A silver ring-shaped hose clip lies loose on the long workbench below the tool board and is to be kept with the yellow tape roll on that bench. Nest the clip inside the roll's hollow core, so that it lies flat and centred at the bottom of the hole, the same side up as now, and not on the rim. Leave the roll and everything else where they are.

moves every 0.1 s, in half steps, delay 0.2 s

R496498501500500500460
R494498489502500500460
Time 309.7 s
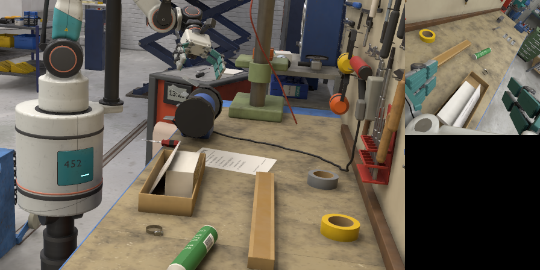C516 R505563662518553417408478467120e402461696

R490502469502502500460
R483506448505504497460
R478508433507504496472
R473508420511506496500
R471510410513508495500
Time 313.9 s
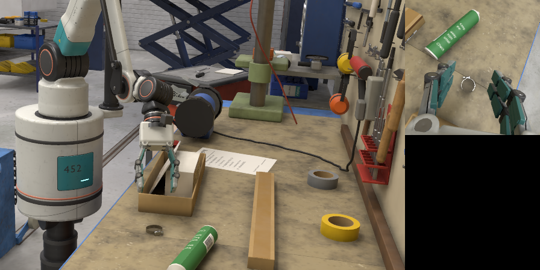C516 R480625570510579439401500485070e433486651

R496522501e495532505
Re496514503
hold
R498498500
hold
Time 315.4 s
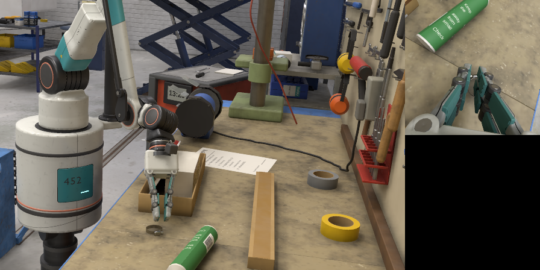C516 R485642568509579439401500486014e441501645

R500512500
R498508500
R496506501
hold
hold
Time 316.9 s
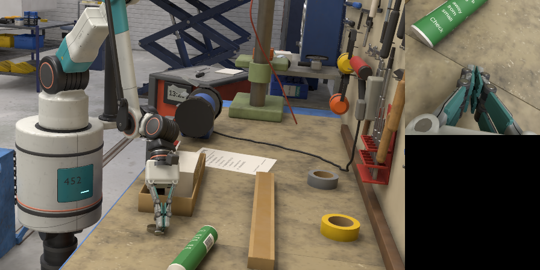C516 R485647568509579439401500485003e443504643

R504458501
R509440502500500498500
R519428504499498496500
R536420507501496494500
R557426509500494492500
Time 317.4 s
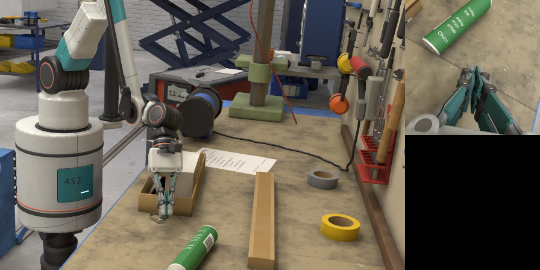C516 R488635568510579440401501485002e437496650

R578446512500494490500
R593470514500492488500
R599488514500492488500
R599496516501492487500
R597498517501490487500
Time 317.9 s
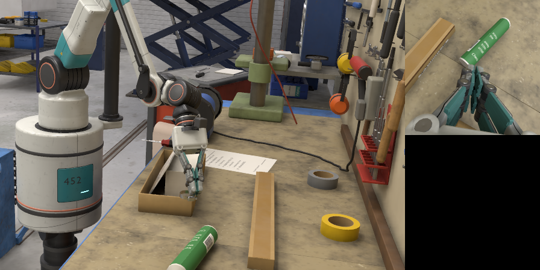C516 R510623571520579441403509480002e437492658

R597498517503490487500
R599498516503492487500
R599498514501492485500
R597498517501490485500
R595498517503490485500
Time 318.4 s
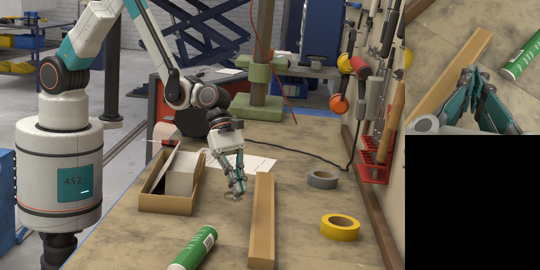C516 R538623576533577445406520473002e447498657

R597498517503490487500
R599498514501490487500
R599498514501492487500
R597498517501492487500
R597498517501492487500
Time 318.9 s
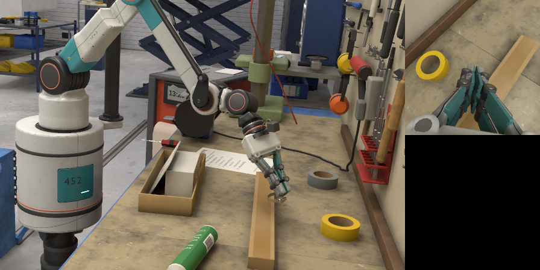C516 R566623580545574450411531466002e457506657

R595502515502494489500
R595510515502494491500
R587516515500494492500
R570520512499496494500
R551520510499498496500
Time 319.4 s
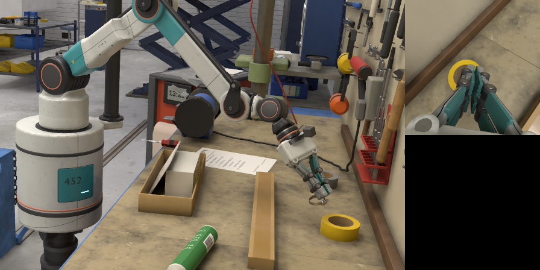C516 R592626584554571454416539461002e469519657

R534518505
R517510503
hold
hold
hold
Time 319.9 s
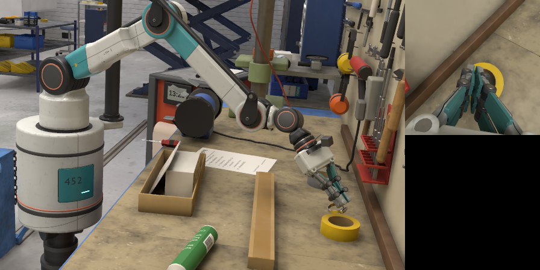C516 R601631585555570454417540461002e474526657

R498498500
R499500496500500498500
R502504489
R505512485500498498500
R507520484
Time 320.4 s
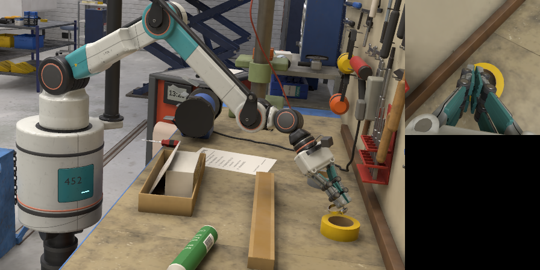C516 R602632584556569454418540461002e474528656

R503524487
R499526494
R496524499
R496520501
R498516500
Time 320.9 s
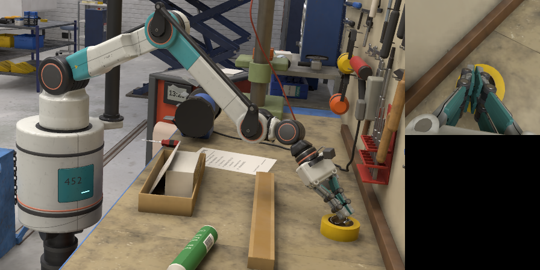C516 R603639582557569455418541460002e477534654

R498510500
R496506501
R496504501
hold
hold
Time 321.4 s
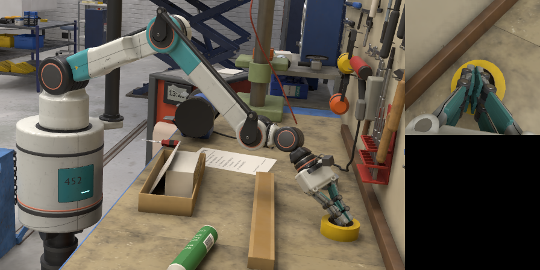C516 R603643582557569455418541460002e478536653

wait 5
R496496501500500500510
R496496501500500500503
R498488500
R498476500
R496462501
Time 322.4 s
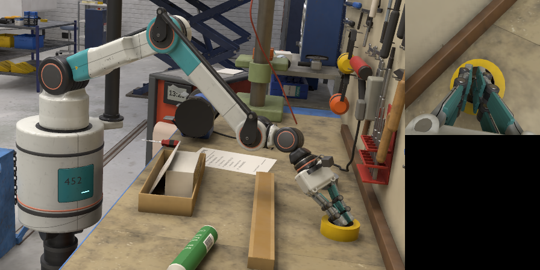C516 R603642581556569455418541460014e477536653

R493446504
R484432510500500498540
R469422519500500498540
R454424526500502500540
R447432531500502500540
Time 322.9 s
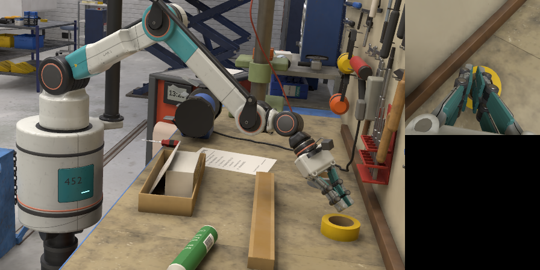C516 R600628584557569455418541460009e472524656

R451446530500500500540
R460460525500500500522
R473474516
R487486507
hold
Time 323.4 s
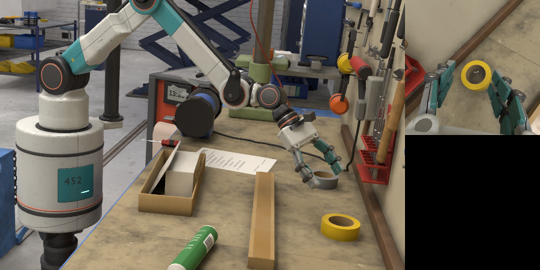C516 R589615591556569454418541460070e462509661

hold
hold
hold
hold
hold
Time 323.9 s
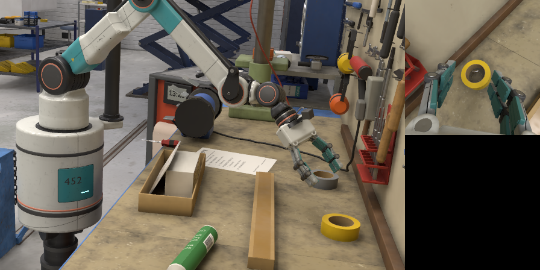C516 R588615591556569454418541460070e462509662

hold
hold
hold
hold
hold
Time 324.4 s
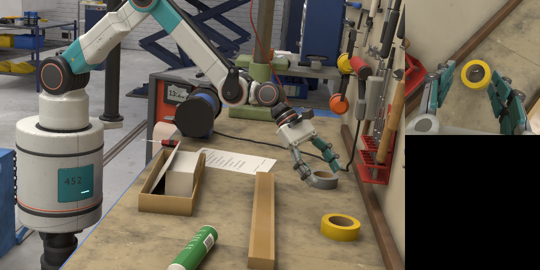C516 R588615591556569454418541460070e462509662

done
